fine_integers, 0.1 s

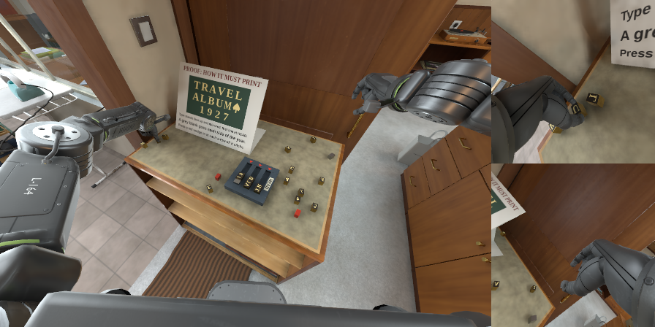R 541 -266 313, 47 0 -88, 88 0 47, 19, tips 12 17 104, 12 61 105, 6 36 63, -9 34 55, -18 32 50. L 690 443 37, 0 0 -100, -74 -67 0, 10, tips 13 -23 104, 12 -56 105, 6 -36 62, -9 -34 55, -18 -33 50. Base. Camera 131 3 539, 64 3 -76, 5 -100 0
54084,-26635,31344,19468,19448,4874,1881,1226,1735,10397,1221,6143,10525,563,3609,6254,-855,3425,5526,-1814,3250,4971,69040,44275,3654,28726,-12675,57,1012,1271,-2326,10447,1248,-5553,10530,573,-3644,6189,-858,-3368,5525,-1804,-3259,5004,0,0,0

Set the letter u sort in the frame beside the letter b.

54097,-26621,31341,19475,19451,4880,1885,1236,1720,10399,1209,6132,10521,560,3616,6272,-856,3423,5527,-1789,3253,4983,69069,44289,3621,28724,-12675,58,0,1371,-3582,10043,1456,-4034,10078,573,-3643,5889,-858,-3369,5226,-1754,-3259,4855,-2,-6,3
